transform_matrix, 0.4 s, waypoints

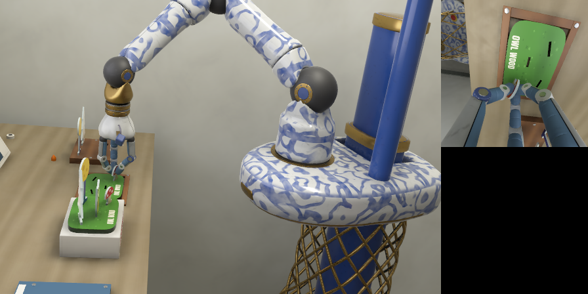R 486 -187 40, 0 -1 -100, 78 -63 1, 0, tips 0 -9 146, 4 5 146, -5 5 145. Camera 815 1051 622, -42 -83 -36, -91 41 11
matrix: 0.631 0.776 0.000 0.486 0.776 -0.631 -0.011 -0.187 -0.008 0.007 -1.000 0.040; gripper: 0.000; thumb: 0.000 -0.009 0.146; index: 0.004 0.005 0.146; middle: -0.005 0.005 0.145

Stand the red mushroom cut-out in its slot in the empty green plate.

matrix: 0.631 0.776 0.000 0.486 0.776 -0.631 -0.010 -0.188 -0.008 0.007 -1.000 0.040; gripper: 0.001; thumb: 0.000 -0.002 0.142; index: -0.005 -0.001 0.139; middle: 0.003 0.000 0.139
